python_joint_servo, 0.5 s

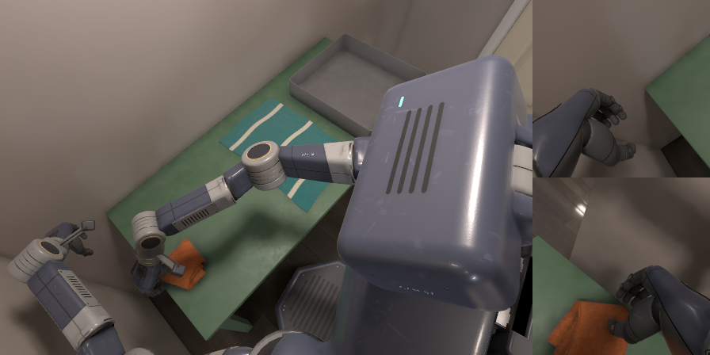R joints -25 71 -71 36 76 -62 -28, 483 232 870, -1 -19 -98, 11 98 -19, 35, tips 15 22 124, 21 72 125, 4 72 125, -13 72 122, -27 74 109. L joints 33 73 -65 45 67 -58 -10, 711 282 943, 0 0 -100, -96 28 0, 39, tips 15 -20 125, 21 -74 125, 4 -73 125, -13 -74 121, -28 -76 109. Torso joints 593. Base. Camera 109 167 1707, 32 -36 -87, -84 -54 -8
right.servo_j([-0.432, 1.245, -1.243, 0.628, 1.324, -1.075, -0.497])
right.gripper.move(0.035)
right.move_thumb(0.015, 0.022, 0.124)
right.move_index(0.021, 0.072, 0.125)
right.move_middle(0.004, 0.072, 0.125)
right.move_ring(-0.013, 0.072, 0.122)
right.move_little(-0.027, 0.074, 0.109)
left.servo_j([0.575, 1.278, -1.141, 0.789, 1.166, -1.013, -0.182])
left.gripper.move(0.039)
left.move_thumb(0.015, -0.020, 0.125)
left.move_index(0.021, -0.074, 0.125)
left.move_middle(0.004, -0.073, 0.125)
left.move_ring(-0.013, -0.074, 0.121)
left.move_little(-0.028, -0.076, 0.109)
torso.move(0.593)
base.move(0.000, 0.000, 0.000)

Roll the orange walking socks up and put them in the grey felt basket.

right.servo_j([-0.113, 1.114, -1.216, 1.057, 1.324, -0.910, -0.482])
right.gripper.move(0.060)
right.move_thumb(0.015, 0.009, 0.124)
right.move_index(0.021, 0.085, 0.125)
right.move_middle(0.004, 0.085, 0.125)
right.move_ring(-0.013, 0.085, 0.122)
right.move_little(-0.026, 0.084, 0.109)
left.gripper.move(0.038)
left.move_index(0.021, -0.073, 0.125)
